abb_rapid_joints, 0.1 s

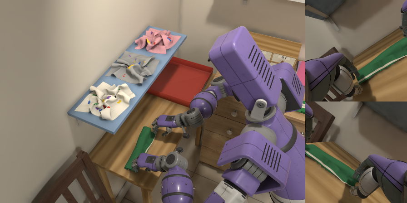R joints 82 27 -76 122 4 -90 74, 500 9 57, 29 4 -96, 95 11 29, 24, tips 15 27 124, 21 66 125, 4 66 125, -13 67 122. L joints 64 63 -56 136 8 -75 75, 484 209 55, 28 3 -96, -95 -8 -29, 24, tips 15 -28 124, 21 -66 125, 4 -66 125, -12 -67 122. Torso joints 343. Base. Camera 117 732 1168, 34 -59 -73, -89 -46 -4
T_ROB_R: MoveAbsJ [82.1,27.0,-76.1,122.4,3.7,-89.6,74.3], vmax, fine, tool0;
T_ROB_R: g_MoveTo 23.9;
T_ROB_R: Set_thumb [14.9,27.4,124.4];
T_ROB_R: Set_index [21.0,66.5,125.1];
T_ROB_R: Set_middle [3.9,66.1,125.3];
T_ROB_R: Set_ring [-12.7,67.2,121.5];
T_ROB_L: MoveAbsJ [63.5,63.0,-55.7,135.7,7.9,-74.9,75.2], vmax, fine, tool0;
T_ROB_L: g_MoveTo 23.8;
T_ROB_L: Set_thumb [14.7,-27.6,124.3];
T_ROB_L: Set_index [21.2,-66.4,125.2];
T_ROB_L: Set_middle [4.0,-66.3,125.0];
T_ROB_L: Set_ring [-12.4,-66.7,121.8];
Set_torso [343.0];
Set_base [0.0,0.0,0.0];

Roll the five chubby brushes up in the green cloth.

T_ROB_R: MoveAbsJ [83.8,27.0,-72.9,123.0,10.9,-92.9,72.2], vmax, fine, tool0;
T_ROB_R: g_MoveTo 23.7;
T_ROB_R: Set_thumb [15.0,27.3,124.4];
T_ROB_R: Set_index [21.0,66.5,125.0];
T_ROB_R: Set_middle [3.9,66.5,125.2];
T_ROB_R: Set_ring [-12.7,67.3,121.5];
T_ROB_L: MoveAbsJ [66.9,64.3,-53.8,135.5,17.8,-75.6,71.5], vmax, fine, tool0;
T_ROB_L: g_MoveTo 23.3;
T_ROB_L: Set_thumb [14.8,-27.5,124.3];
T_ROB_L: Set_index [21.2,-66.5,125.2];
Set_base [0.2,0.0,0.0];
